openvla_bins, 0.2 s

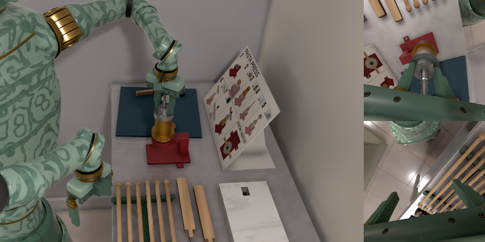R -232 220 1115, -7 77 63, 54 -50 68, 110. L -56 -43 1362, -7 77 63, -89 -34 31, 37. Base. Camera 1039, 7 -77 -63

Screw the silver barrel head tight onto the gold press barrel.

128 128 128 128 128 128 255 128 128 129 128 128 128 3 128 128 128
